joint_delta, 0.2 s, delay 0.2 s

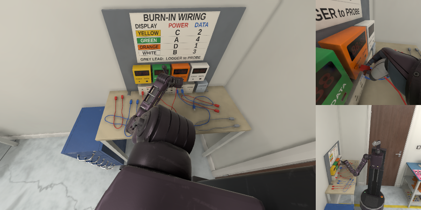R joints 30 16 94 112 -43 -67 64, 62 -645 142, 18 -66 -73, -97 -25 0, 3, tips 11 30 103, 13 52 105, 6 38 53, -8 36 47, -18 35 43. Torso joints 691. Base. Head -78 52. Camera 63 -72 605, 13 -60 -79, -98 -21 0

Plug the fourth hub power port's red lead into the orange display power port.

R495509487469493508525497t505527487i506470484m500500500r500499500l500500500 B500500500
